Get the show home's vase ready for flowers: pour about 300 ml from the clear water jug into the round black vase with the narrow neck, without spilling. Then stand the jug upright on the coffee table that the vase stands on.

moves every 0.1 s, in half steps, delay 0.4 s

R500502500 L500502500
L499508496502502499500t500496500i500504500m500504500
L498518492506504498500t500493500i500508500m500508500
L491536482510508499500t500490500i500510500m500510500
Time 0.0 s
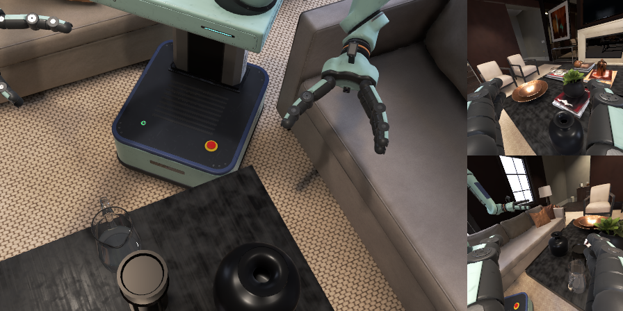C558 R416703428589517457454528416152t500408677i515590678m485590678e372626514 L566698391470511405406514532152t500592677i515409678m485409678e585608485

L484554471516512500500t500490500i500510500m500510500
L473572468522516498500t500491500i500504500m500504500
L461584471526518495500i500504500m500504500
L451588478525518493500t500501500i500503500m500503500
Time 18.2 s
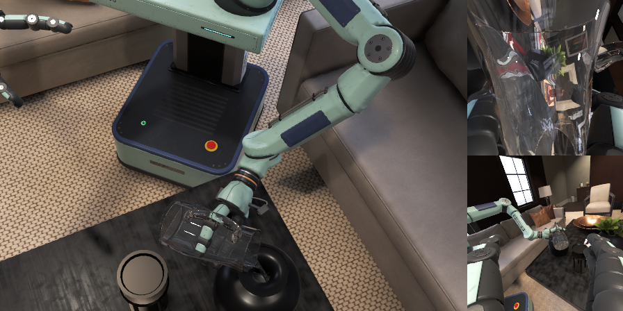C558 R416703428589517457454528416152t500408677i515590678m485590678e372626514 L508770352457523413471405490072t500550676i515459677m485452677e595691434

L502494501505500503500
hold
L500494500505500503500
hold
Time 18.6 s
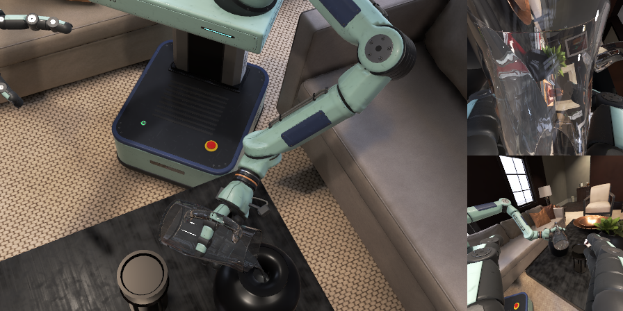C558 R416703428589517457454528416152t500408677i515590678m485590678e372626514 L508769352456522413472405490072t500550676i515459677m485452677e595691434

L501496502505500503500
L501496502
L501496502507500504500
hold
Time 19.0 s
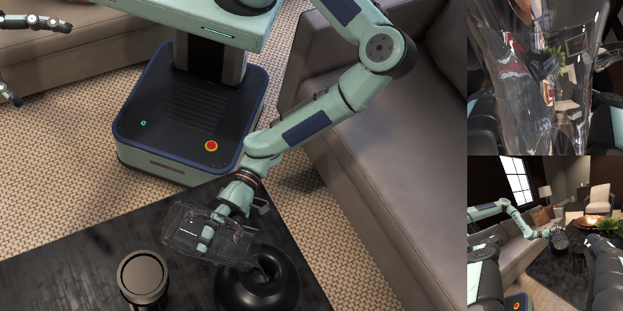C558 R416703428589517457454528416152t500408677i515590678m485590678e372626514 L508769352456522413473404489072t500550676i515459677m485452677e595691434

L501494502
hold
L500494500505500503500
hold
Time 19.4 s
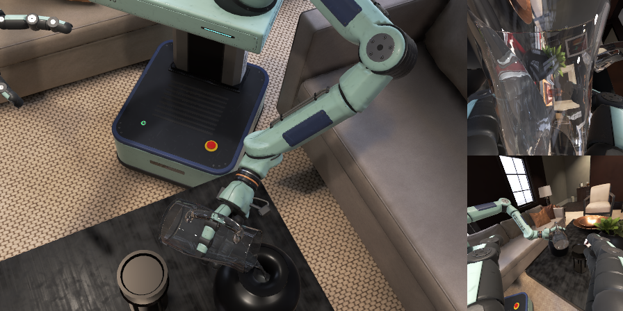C558 R416703428589517457454528416152t500408677i515590678m485590678e372626514 L508769352456523413475404488072t500550676i515459677m485452677e596690434

L502496501505500503500
L502496501
L501496502505500503500
hold
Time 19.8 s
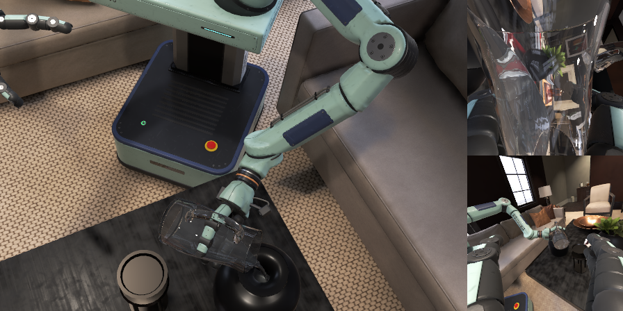C558 R416703428589517457454528416152t500408677i515590678m485590678e372626514 L508768352456523413475404488072t500550676i515459677m485452677e596690434

L501496502505500503500
L501496502505500505500
L502496501
L502496501
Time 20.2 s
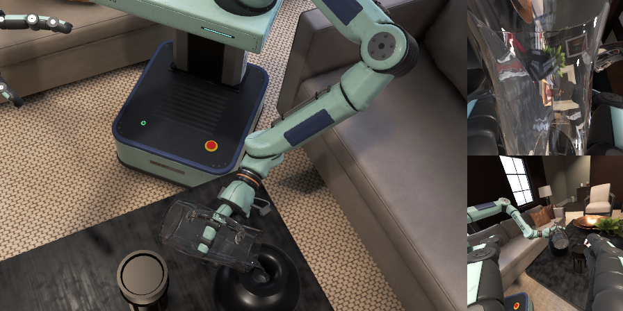C558 R416703428589517457454528416152t500408677i515590678m485590678e372626514 L508768352456523413476404487072t500550676i515459677m485452677e596690435

L504494499505500503500
L504492499
L504492499502500499500
L502492501500500494500
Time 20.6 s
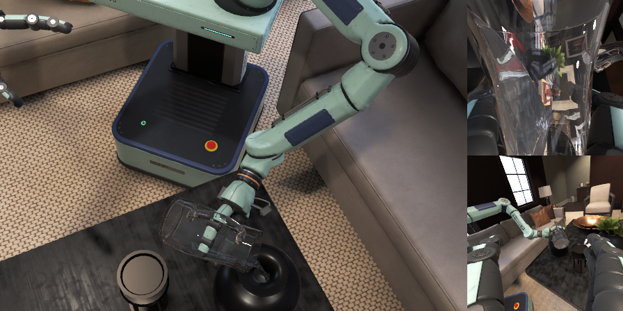C558 R416703428589517457454528416152t500408677i515590678m485590678e372626514 L508768352455522413478403487072t500550676i515459677m485452677e597690435

L501496502498500486500
L499494502495502481500
L497484503491500475500e479470491
L497472503491500475500e479458493
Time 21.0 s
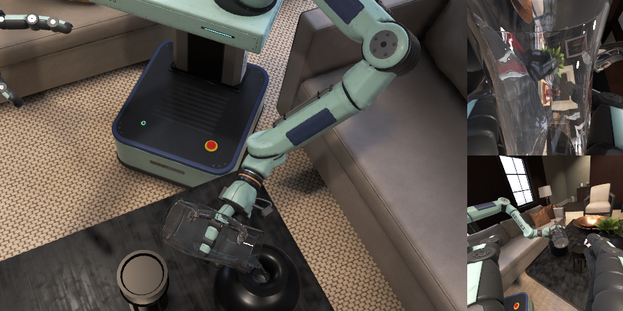C558 R416703428589517457454528416152t500408677i515590678m485590678e372626514 L509767351456522413476404487072t500550676i515459677m485452677e597689435

L491466505494500477500e475450492
L491470505494500479500e473452493
L493480506496500485500e476464494
L497488505499500490500e481472497
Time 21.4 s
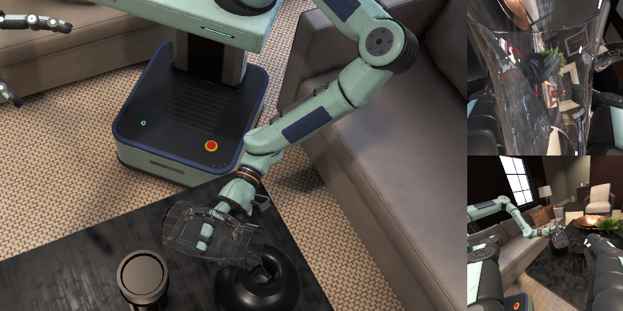C558 R416703428589517457454528416152t500408677i515590678m485590678e372626514 L509764352459522412460409496072t500550676i515459677m485452677e593684433

L499492502501500496500e489478499
Le494484500
hold
hold
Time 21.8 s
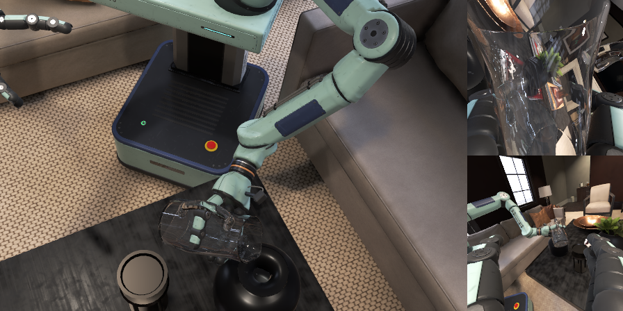C558 R416703428589517457454528416152t500408677i515590678m485590678e372626514 L507760352462522410448415501072t500550676i515459677m485452677e589679431

hold
hold
hold
L501494502
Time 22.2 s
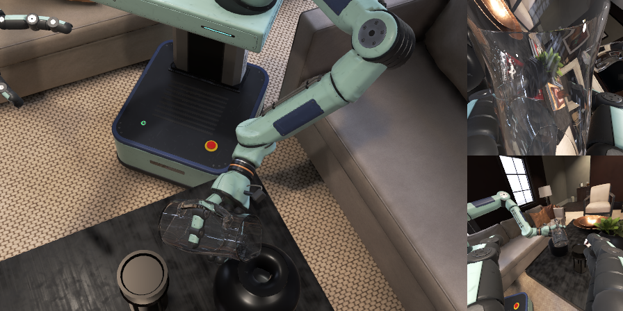C558 R416703428589517457454528416152t500408677i515590678m485590678e372626514 L507760352462522410447415501072t500550676i515459677m485452677e589679431

hold
L499496502
hold
hold
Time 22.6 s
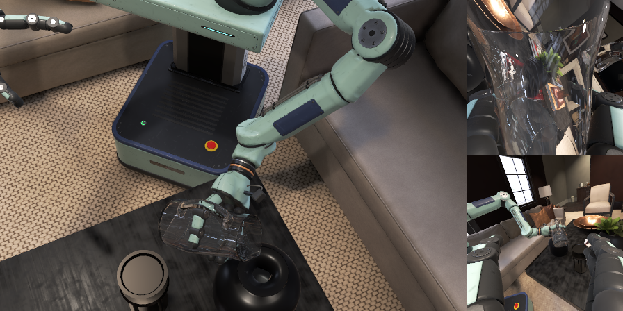C558 R416703428589517457454528416152t500408677i515590678m485590678e372626514 L507760352462522410447415501072t500550676i515459677m485452677e589679431

hold
L497490505504502499500
L490482509501502496500
L479472516498506492500
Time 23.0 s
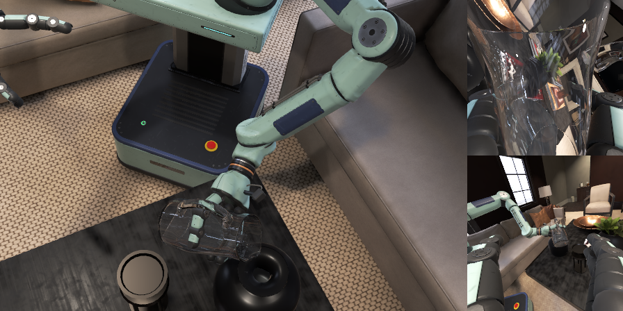C558 R416703428589517457454528416152t500408677i515590678m485590678e372626514 L507760352462522410447415501072t500550676i515459677m485452677e589678431

L470472527496510486500
L467486540495512481500
L468506550492514477500
L475526552489518476500
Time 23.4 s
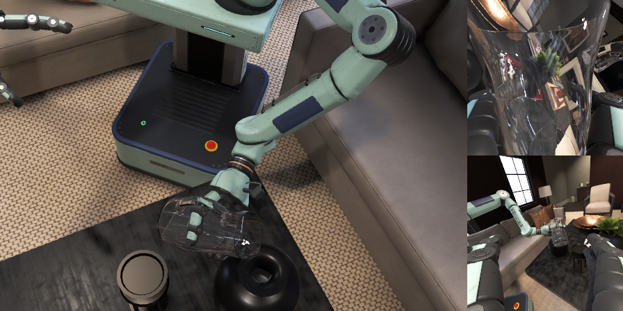C558 R416703428589517457454528416152t500408677i515590678m485590678e372626514 L505757354461522410444417504072t500550676i515459677m485452677e587675431

L481538546487518476500e495526495
L487544543485518477500e499536496
L490544540486518479500e497532497
Re504494507 L494542539486518479500e497526497
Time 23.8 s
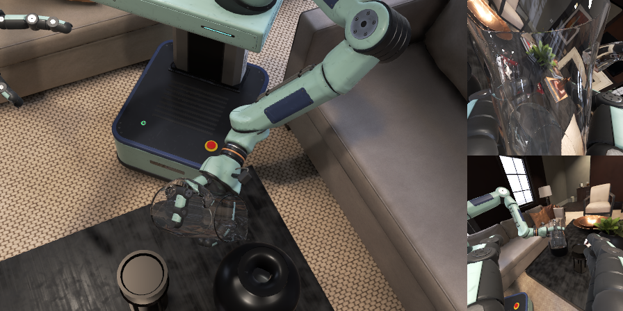C558 R416703428589517457454528416152t500408677i515590678m485590678e372626514 L498757363455521413432429518072t500550676i515459677m485452677e583674429

Re506494507 L493542537486520479500e497526497
Re507494504 L495544536484520478500e499528498
L495544535484518478500e500526500
L495544535484518479500e498530501
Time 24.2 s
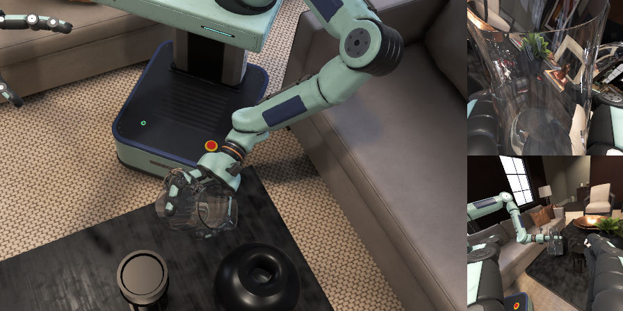C558 R416703428589517457454528416152t500408677i515590678m485590678e372626514 L496767372448518417425445536072t500550676i515459677m485452677e583684428

Re503494505 L493544535483520482500e500532500
L495548536483520482500e499534502
L493548537481520482500e497538503
L494554539481520482500
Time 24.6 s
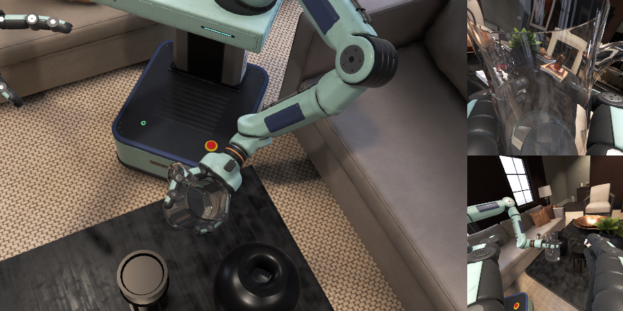C558 R416703428589517457454528416152t500408677i515590678m485590678e372626514 L494776379439514422423464553072t500550676i515459677m485452677e583693428

L492560539481520482500
L492570538484520486500
L491580536487520489500
L494582524494516493500
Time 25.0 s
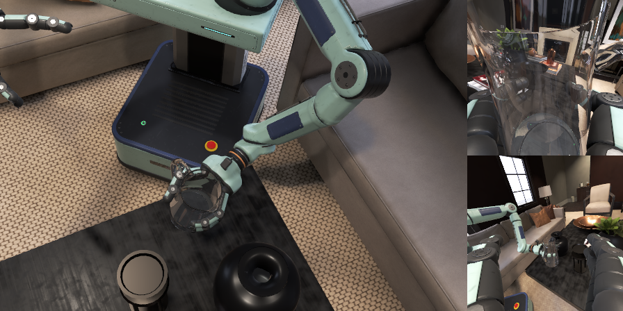C558 R416703428589517457454528416152t500408677i515590678m485590678e372626514 L492788387430510429429484568072t500550676i515459677m485452677e584705429

L499576511501510496500
L501560502
L501544502
L501528502
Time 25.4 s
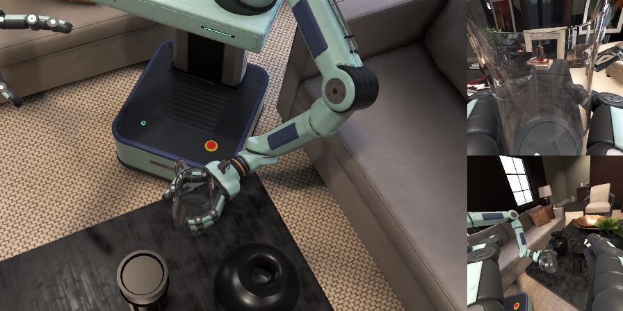C558 R416703428589517457454528416152t500408677i515590678m485590678e372626514 L490804394421507438438498579072t500550676i515460677m485453677e581720431

L500518500503500497500
L500510500
L502508499t500481497i500510500m500508501
hold
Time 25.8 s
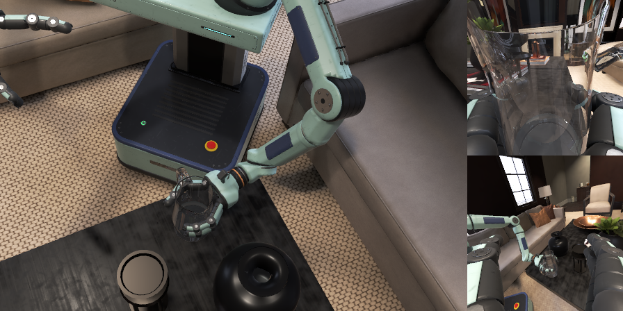C558 R416703428589517457454528416152t500408677i515590678m485590678e372626514 L490814395420507440440498580072t500550676i515460677m485453677e578729433

hold
L500500500504500501500
hold
hold
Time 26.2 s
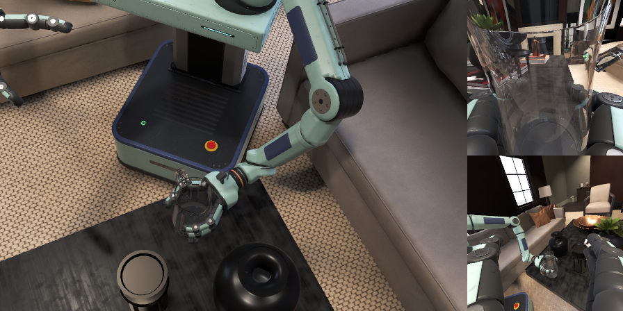C558 R416703428589517457454528416152t500408677i515590678m485590678e372626514 L490815395420508440440499580072t500551676i515460677m485453677e578729433

hold
L500498500504500501500
hold
hold
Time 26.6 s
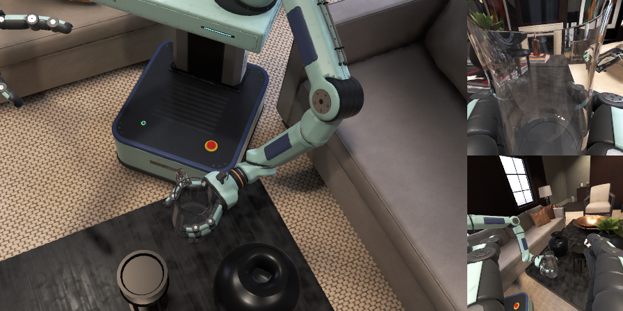C558 R416703428589517457454528416152t500408677i515590678m485590678e372626514 L490815395421509440439498580072t500551675i515460677m485453677e578728433

L501500502504500499500
L500498500
L500498500504500501500
hold
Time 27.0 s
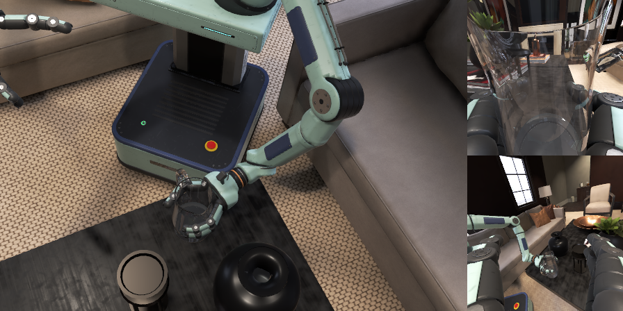C558 R416703428589517457454528416152t500408677i515590678m485590678e372626514 L490815395421508440440498580072t500551675i515460677m485452677e578728433

hold
hold
L500502500499500498500t500483498i500508500m500507501
Lt500493499i500503500m500503500
